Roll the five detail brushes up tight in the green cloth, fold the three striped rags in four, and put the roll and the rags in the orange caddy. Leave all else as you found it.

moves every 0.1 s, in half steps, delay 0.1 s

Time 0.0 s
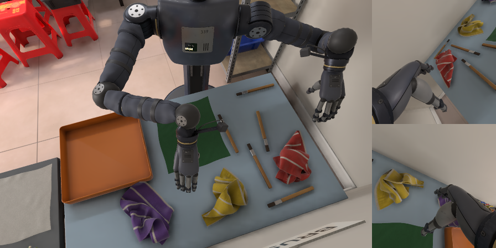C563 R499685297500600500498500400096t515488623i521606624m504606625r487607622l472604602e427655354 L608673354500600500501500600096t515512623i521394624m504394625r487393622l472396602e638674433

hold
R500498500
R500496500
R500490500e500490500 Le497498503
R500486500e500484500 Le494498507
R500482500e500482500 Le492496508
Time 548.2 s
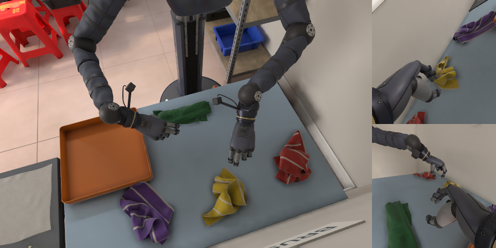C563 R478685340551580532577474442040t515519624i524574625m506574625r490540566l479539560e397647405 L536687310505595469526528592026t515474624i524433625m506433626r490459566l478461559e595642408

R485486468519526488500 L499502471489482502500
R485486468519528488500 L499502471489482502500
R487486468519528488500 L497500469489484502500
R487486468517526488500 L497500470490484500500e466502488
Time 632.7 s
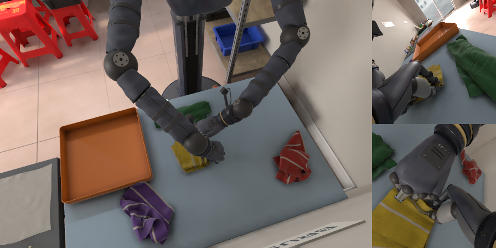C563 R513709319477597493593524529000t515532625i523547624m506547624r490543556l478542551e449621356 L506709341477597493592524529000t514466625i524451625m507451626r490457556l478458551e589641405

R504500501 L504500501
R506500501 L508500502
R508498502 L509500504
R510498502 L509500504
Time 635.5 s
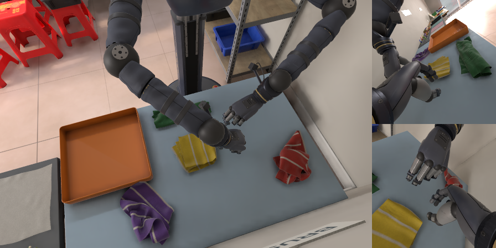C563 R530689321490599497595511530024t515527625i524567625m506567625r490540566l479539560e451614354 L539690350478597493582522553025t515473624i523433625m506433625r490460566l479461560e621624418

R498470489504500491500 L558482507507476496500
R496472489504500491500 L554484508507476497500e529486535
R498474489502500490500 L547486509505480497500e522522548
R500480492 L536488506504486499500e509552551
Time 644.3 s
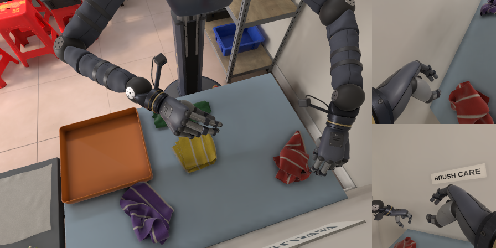C563 R511627313590541488515445418035t515522625i524572625m506572625r490540566l479539560e400630383 L596674301506598480531517594030t515476624i523431625m506431625r490460566l479461560e615621410

R474544531548506507500e483514531
R480542541543500508500e484510527
R485536548537496507500e486506525
R487530548533492508500e487504522
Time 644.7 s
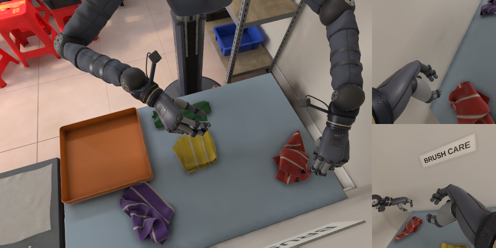C563 R506637321588548501513476404035t515522625i524572625m506572625r490540566l479539560e396634390 L596674300506598480531517594030t515476624i523431625m506431625r490460566l479461560e615621410

R489524547529492507500e490504518
R493518541523492505500e491502514
R495512532516492504500e493500511
R497506522510494502500e497500505
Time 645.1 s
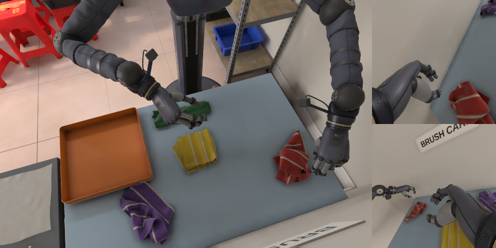C563 R504642332585550515519497402035t515522625i524572625m506572625r490540566l479539560e394635394 L596674300506598480531517594030t515476624i523431625m506431625r490460566l479461560e615621410

R500504510
hold
R500500500
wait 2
R500502500 L500502500
R500514500e500514498 L500514500e500514500
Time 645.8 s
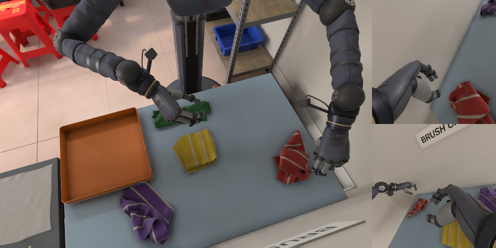C563 R504643334585550518521500402035t515522625i524572625m506572625r490540566l479539560e393635395 L596674300506598480531517594030t515476624i523431625m506431625r490460566l479461560e615621410

R500530500e500532498 L500532500e500532500
R500544500e500544500 L500546500e500544500
R500552500e501548502 L500552500e498548500
R500552500e501546502 L500552500e496548499
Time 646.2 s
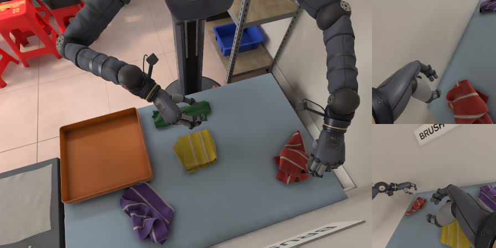C563 R504649334585550518521500402035t515522625i524572625m506572625r490540566l479539560e393641395 L596680300506598480531517594030t515476624i523431625m506431625r490460566l479461560e615627410

R500544500e502542500 L500544500e498542500
R500540500e500540498 L500540500e500540500
R500540500e500542498 L500538500e500542500
R500534500e500540498 L500532500e502538500
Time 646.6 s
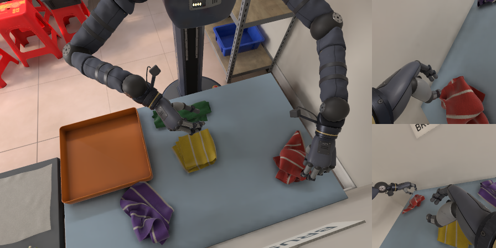C563 R504659334585550518521500402035t515522625i524572625m506572625r490540566l479539560e393650395 L596690300506598480531517594030t515476624i523431625m506431625r490460566l479461560e615637410

R500518502e501528496 L500518500e504524501
Re499510498
hold
L500500502
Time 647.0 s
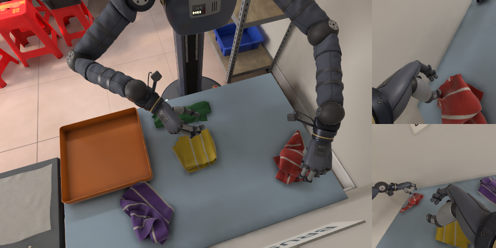C563 R504664334585550518521500402035t515522625i524572625m506572625r490540566l479539560e393656395 L596695300506598480531517594030t515476624i523431625m506431625r490460566l479461560e615642410

hold
Lt500501500i500499500m500499500
L500502500t500502500i500498500m500498500
L500502500500496500500
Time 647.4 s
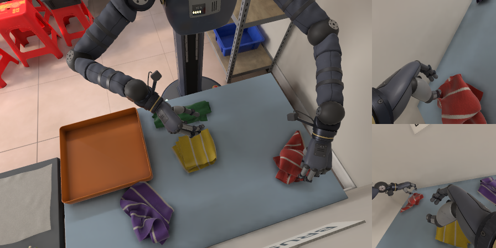C563 R504664334585550518521500402035t515522625i524572625m506572625r490540566l479539560e393656395 L596695300506598480531517594030t515476624i523431625m506431625r490460566l479461560e615642410

L499506498498492501500
L497508495496486501500
L497510493495482503500
L498510491495480503500
